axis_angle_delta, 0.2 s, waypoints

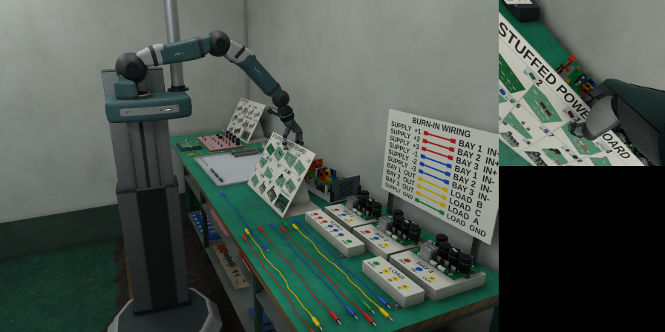R 5 650 1038, 8 -27 -96, -14 95 -27, 32, tips 16 23 124, 21 70 126, 4 70 125. Base. Camera 1537 37 1527, -91 25 -33, 27 96 -3

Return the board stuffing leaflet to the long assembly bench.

position: 0.0 0.4 0.8; gripper: 4.1; thumb: -0.1 -0.8 0.0; index: 0.0 0.8 -0.1; middle: 0.1 0.7 0.0
